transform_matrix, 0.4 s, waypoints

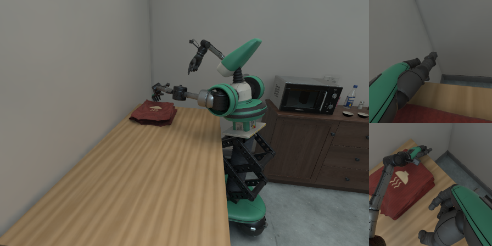R 462 36 1166, -22 64 -73, 76 -36 -54, 27, tips 15 18 124, 15 76 125, 6 43 74, -10 40 66, -21 39 59. L 764 58 850, -7 -32 -94, -92 38 -7, 0, tips 64 -96 80, 23 -81 105, 4 -84 111, -14 -79 106, -32 -69 91. Base. Camera -498 1199 1434, 59 -69 -42, -75 -66 4
right matrix: 0.608 0.763 -0.219 0.462 0.679 -0.356 0.643 0.036 0.413 -0.539 -0.734 1.166; gripper: 0.027; thumb: 0.015 0.018 0.124; index: 0.015 0.076 0.125; middle: 0.006 0.043 0.074; ring: -0.010 0.040 0.066; little: -0.021 0.039 0.059
left matrix: -0.385 -0.920 -0.065 0.764 -0.865 0.385 -0.322 0.058 0.321 -0.068 -0.945 0.850; gripper: 0.000; thumb: 0.064 -0.096 0.080; index: 0.023 -0.081 0.105; middle: 0.004 -0.084 0.111; ring: -0.014 -0.079 0.106; little: -0.032 -0.069 0.091
base: 0.000 0.000 0.000

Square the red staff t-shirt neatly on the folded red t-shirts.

right matrix: 0.607 0.764 -0.219 0.462 0.679 -0.356 0.643 0.036 0.413 -0.539 -0.734 1.166; index: 0.015 0.077 0.125; ring: -0.010 0.040 0.065
left matrix: -0.385 -0.921 -0.065 0.763 -0.865 0.385 -0.322 0.058 0.321 -0.068 -0.945 0.839; thumb: 0.065 -0.096 0.080
